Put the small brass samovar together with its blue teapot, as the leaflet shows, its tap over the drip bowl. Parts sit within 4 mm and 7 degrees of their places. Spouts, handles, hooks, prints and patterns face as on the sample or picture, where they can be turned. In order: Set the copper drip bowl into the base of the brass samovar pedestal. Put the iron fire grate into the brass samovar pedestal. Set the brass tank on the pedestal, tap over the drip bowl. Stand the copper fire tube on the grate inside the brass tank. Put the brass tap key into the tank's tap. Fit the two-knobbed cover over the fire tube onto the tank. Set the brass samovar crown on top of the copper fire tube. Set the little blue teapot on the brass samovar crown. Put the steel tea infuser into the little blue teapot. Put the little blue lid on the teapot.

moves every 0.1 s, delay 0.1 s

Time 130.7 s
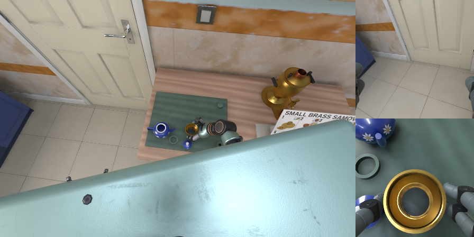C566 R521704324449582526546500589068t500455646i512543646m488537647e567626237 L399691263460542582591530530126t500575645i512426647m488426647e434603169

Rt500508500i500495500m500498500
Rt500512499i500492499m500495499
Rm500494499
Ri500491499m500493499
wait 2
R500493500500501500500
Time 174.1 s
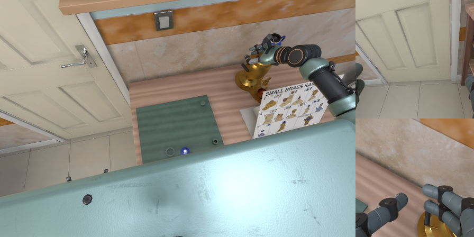C566 R583634391465563569574473562019t500482644i512517646m488519646e621593273 L398691263460542582591530530126t500575645i512426647m488426647e434603169

R469527468501488499500t500498502i500501501m500499501
R470528467500488499500t500501500i500498499m500499500
R471527467500489499500t500499501i500501500m500499500
R471527467500489499500
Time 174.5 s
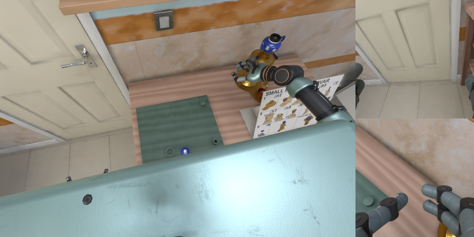C566 R569647377455563563561470574018t500482645i512517646m488518646e619598265 L398691263460542582591530530126t500575645i512426647m488426647e434603169

R471525466501489499500
R471525464501489499500
R472523463501490499500
R472522463501490499500
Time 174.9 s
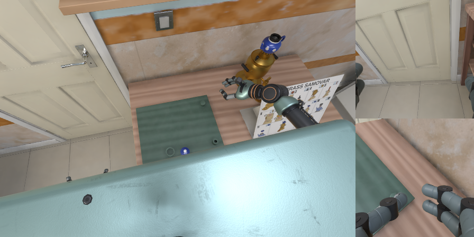C566 R557658362446563556548468582019t500482646i512517646m488517646e613606255 L398691263460542581591530530126t500575645i512426647m488426647e434603169

R472522463501490499500
R473521463500490500500
R473521462500490500500
R473521462501491499500
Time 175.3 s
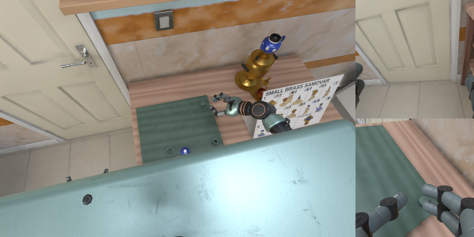C566 R544669345439563548535467588019t500482646i512517646m488517646e605612244 L399691263460542582591530530126t500575645i512426647m488426647e434603169

R473521461501491499500
R474520461501491500500
R474520461501491500500
R473521461501491499500
